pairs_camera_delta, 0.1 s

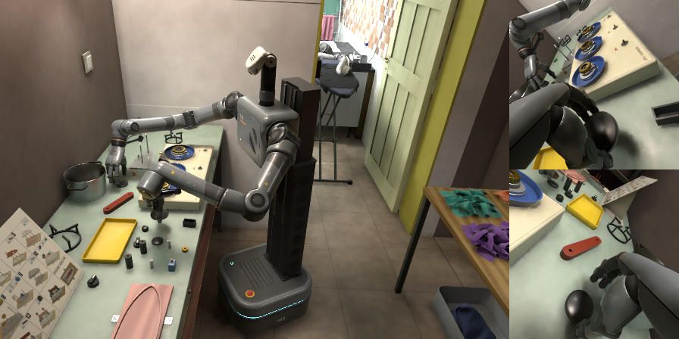R -606 33 1690, -4 87 49, -16 48 -87, 67, tips 16 5 124, 27 88 125, 6 89 125, -13 40 67. L -364 163 1428, -3 85 52, 29 51 -81, 60, tips 16 -6 123, 27 -83 125, 6 -82 124, -14 -43 57. Base. Camera 1762, 4 -87 -50

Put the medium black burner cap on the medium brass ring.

R: position x=+1 y=+18 z=+9 grip=-1 thumb thumb_x=+0 thumb_y=+0 thumb_z=+0 index index_x=+0 index_y=-1 index_z=+0 middle middle_x=+0 middle_y=-1 middle_z=+0 ring ring_x=+0 ring_y=+0 ring_z=+0 | L: position x=+0 y=+0 z=+0 grip=-15 thumb thumb_x=+1 thumb_y=-18 thumb_z=-1 index index_x=+0 index_y=+8 index_z=+0 middle middle_x=+0 middle_y=+9 middle_z=-2 ring ring_x=+0 ring_y=+0 ring_z=+0
